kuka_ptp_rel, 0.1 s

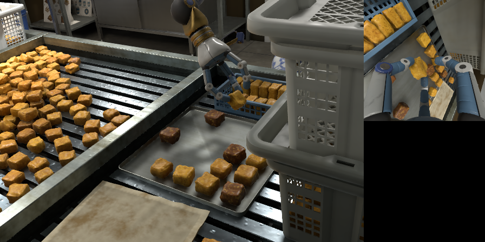R joints 58 44 55 91 10 59 -44, 566 -16 122, 16 66 -73, 85 28 44, 49, tips 0 -32 147, 29 16 146, -28 17 146. Torso joints 388. Base. Camera 1372 419 590, -68 -52 -51, -56 82 -10

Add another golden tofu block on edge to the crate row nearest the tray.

PTP_REL {A1 4.97, A2 0.67, A3 1.74, A4 2.59, A5 1.00, A6 1.10, A7 -4.77}
GRIP(47.1)
